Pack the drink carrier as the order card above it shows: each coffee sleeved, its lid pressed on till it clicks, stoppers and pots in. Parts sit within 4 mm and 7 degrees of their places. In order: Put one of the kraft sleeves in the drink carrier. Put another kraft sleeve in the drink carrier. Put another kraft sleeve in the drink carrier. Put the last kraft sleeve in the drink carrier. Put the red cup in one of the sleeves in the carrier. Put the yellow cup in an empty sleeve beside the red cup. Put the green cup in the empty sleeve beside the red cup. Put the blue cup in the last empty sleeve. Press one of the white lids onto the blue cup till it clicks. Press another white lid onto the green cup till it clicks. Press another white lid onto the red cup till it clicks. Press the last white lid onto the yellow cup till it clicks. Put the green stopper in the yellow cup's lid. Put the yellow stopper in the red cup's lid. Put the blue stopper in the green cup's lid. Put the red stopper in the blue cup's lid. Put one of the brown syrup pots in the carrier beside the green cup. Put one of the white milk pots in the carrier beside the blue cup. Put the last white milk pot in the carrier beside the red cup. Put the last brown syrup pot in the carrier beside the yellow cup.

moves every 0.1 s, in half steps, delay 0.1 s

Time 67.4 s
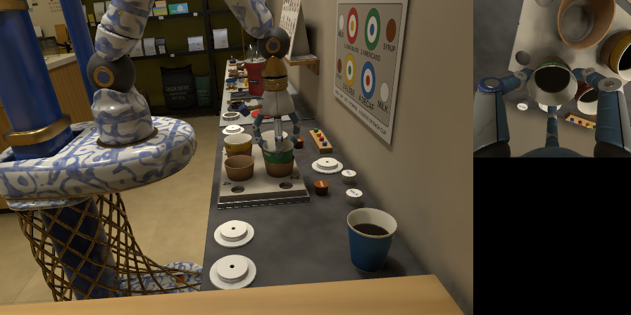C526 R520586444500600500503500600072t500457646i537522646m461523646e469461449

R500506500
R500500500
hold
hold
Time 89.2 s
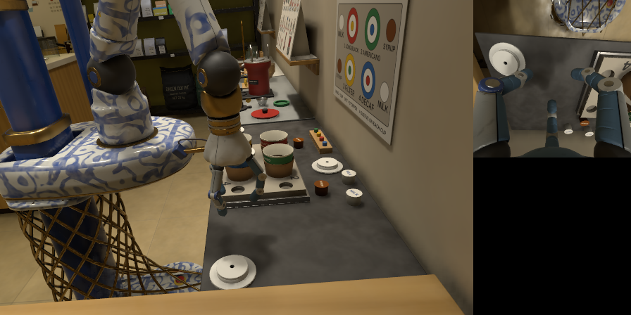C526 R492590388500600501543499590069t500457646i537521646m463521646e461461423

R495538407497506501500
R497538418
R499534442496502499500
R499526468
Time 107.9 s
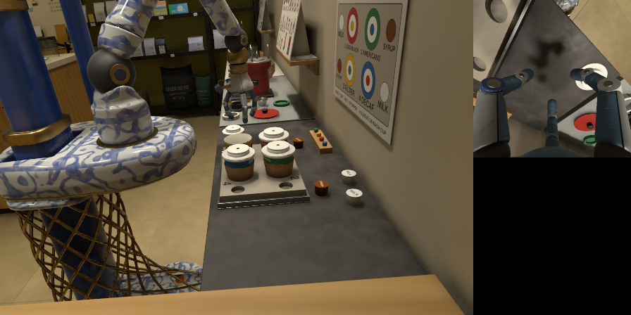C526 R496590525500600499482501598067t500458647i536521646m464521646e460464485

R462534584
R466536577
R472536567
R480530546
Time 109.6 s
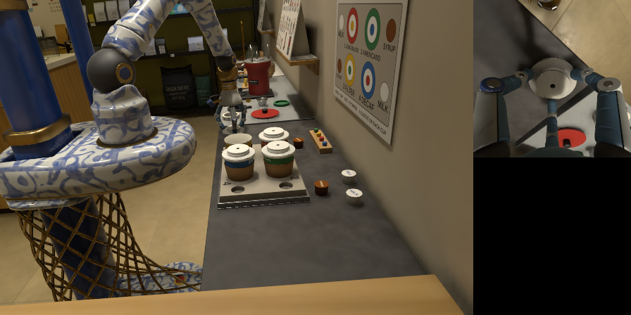C526 R485607548500600500482500598067t500458647i536521646m464521646e460480505

hold
Rt500503500i498499500m502499500
Rt500505500i496498500m504498500
Rt500505500
Rt500505500i496498500m504497500
Rt500505500i496498500m504497500
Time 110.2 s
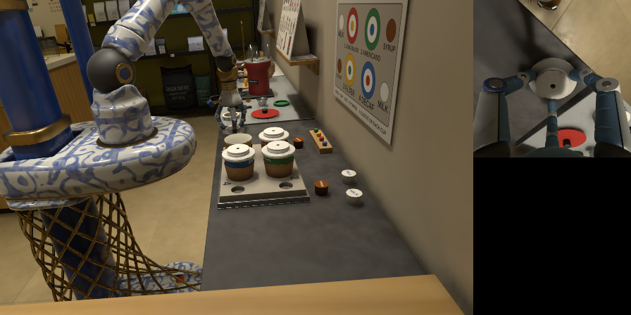C526 R485607548500600500482500598060t500462647i533519646m467519646e460480506

Rt500505500i496498500m504497500
Rt500505500i496498500m504498500
Rt500503499m503498499
Rt500507497i492495497m509495497
Rt500510496i486492495m514492495
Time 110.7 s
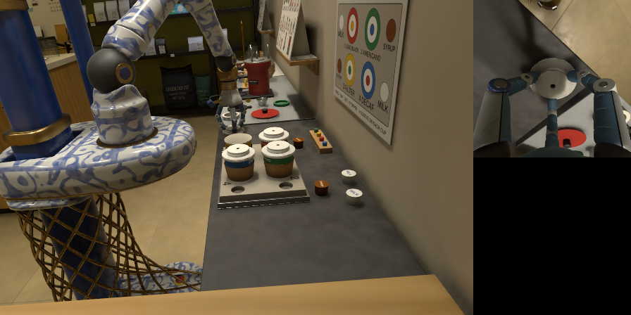C526 R485607548500600500482500598053t500467647i531518647m470518647e460480505

R501496498t500511497i486491495m514492495
R501484490
R502468477i487492496e488472481
R505456451500498500500t500510497
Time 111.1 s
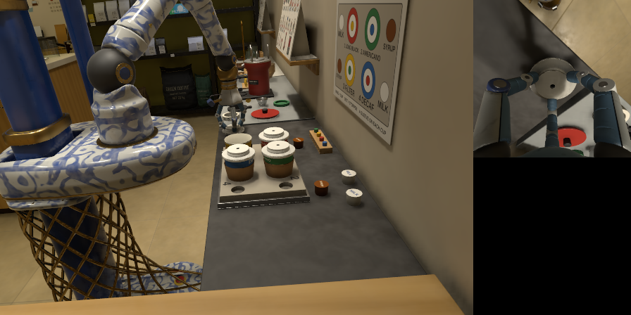C526 R486606547500600500482500598051t500468646i530517646m471517646e460479504

R507450426
R509452410500498500500
R509456403497496501500
R509456401497496501500
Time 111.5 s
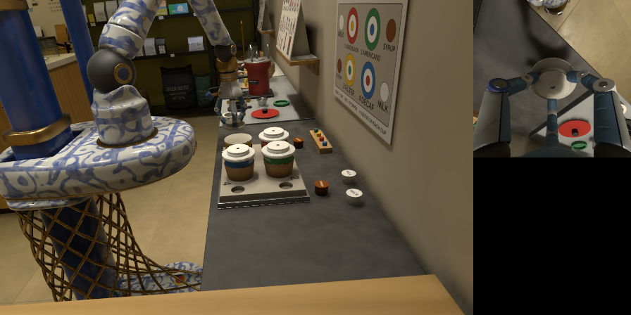C526 R487596532501600501480499598051t500468646i530517646m471517646e458468493

R509456401499496502500
R508456401499496502500
R508458399497496501500
R510460400497494501500
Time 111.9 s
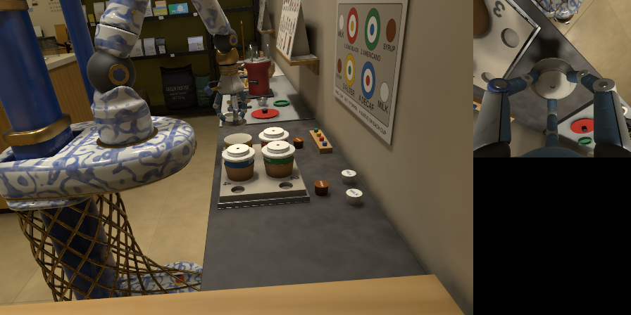C526 R489586511500600501477499597051t500468646i530517646m471517646e454458476

R511462398
R510468395498496499500
R510474395498496499500
R509484403497496501500
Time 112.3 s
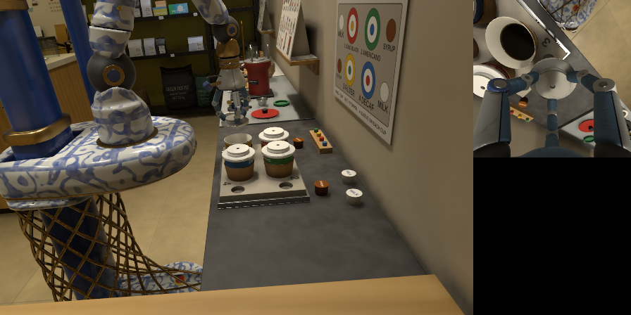C526 R492578488500600501474499596051t500468646i530517646m471517646e447451462

R509496416
R507506443
R502512469
R500508487
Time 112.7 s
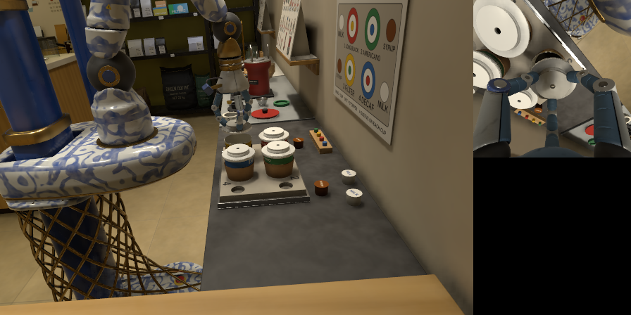C526 R493576470500600501472499596051t500468646i530517646m471517646e445450456

R501502496
hold
hold
hold
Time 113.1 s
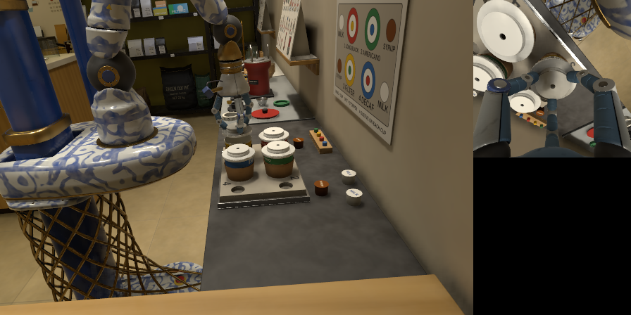C526 R494578468500600500472500596051t500468646i530517646m471517646e446450456

R501508498
R501518498
R501522498
R500518500
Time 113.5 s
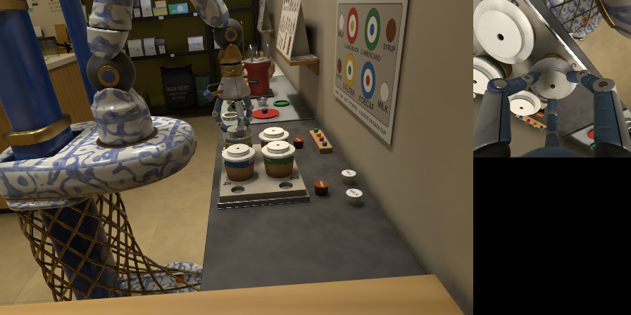C526 R494580468500600500472500596051t500468646i530517646m471517646e448451456

R500514500
R500512500
R500508500
R500506500
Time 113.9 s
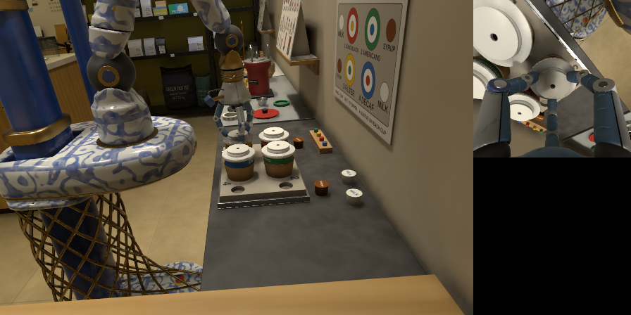C526 R494583468500600500472500596051t500468646i530517646m471517646e451452457

R500508500
R500510500
R500514500e509506510
R500516500e511506510
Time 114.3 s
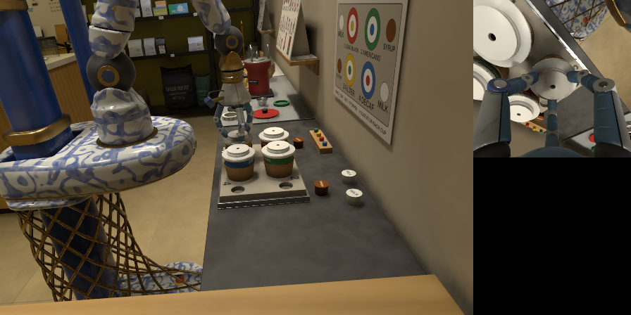C526 R494584468500600500472500596051t500468646i530517646m471517646e452453457

R500516500
R501514498
R501510498
R501504498
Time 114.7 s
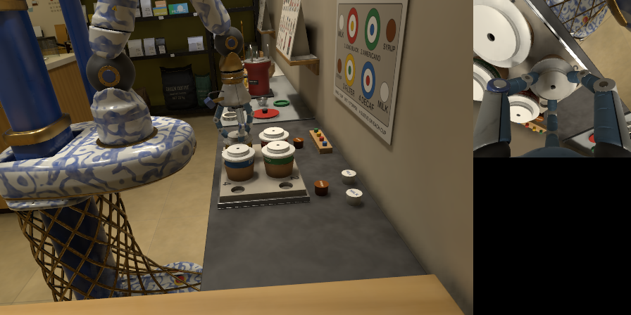C526 R494584468500600500472500596051t500468646i530517646m471517645e452453458

R500500500
R500498500
R501498498
R501498498
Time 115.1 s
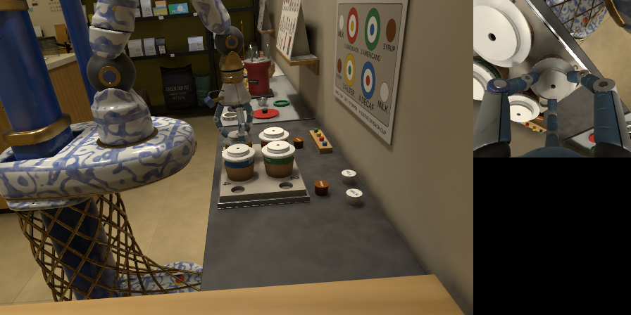C526 R494584468500600500472500596051t500468646i530517646m471517646e451453458

R500498500
hold
Rt500508498i490494497m510494497
Rt500503499i497498499m503498499
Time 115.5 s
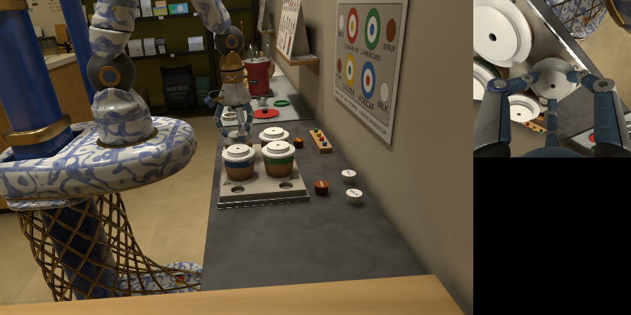C526 R494584468500600500472500596051t500467646i530517646m471517646e451453458

R501498498t500499500i501500500m500501500
Rt500499500i501501500m499501500
R500496500t500498500i501501500m499501500
R500486500t500498500i502501500m498501500
R500478500t500493500i505503500m495503500
